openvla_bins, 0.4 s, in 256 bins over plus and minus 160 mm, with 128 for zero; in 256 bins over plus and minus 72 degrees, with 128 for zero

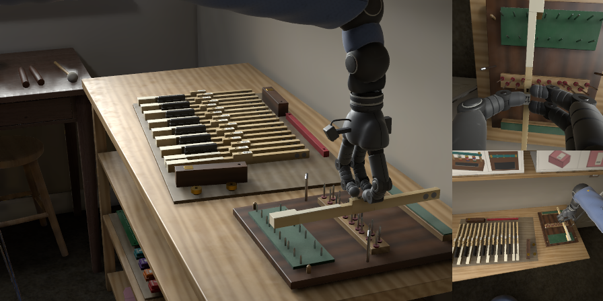R 263 88 1430, 4 94 34, -32 -31 90, 5, tips 0 -15 159, 15 13 160, -15 13 160. Base. Camera 714, -1 -93 -37

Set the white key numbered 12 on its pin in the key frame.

128 133 130 128 128 128 1 128 128 128 128 128 128 128 128 128 128 128 128
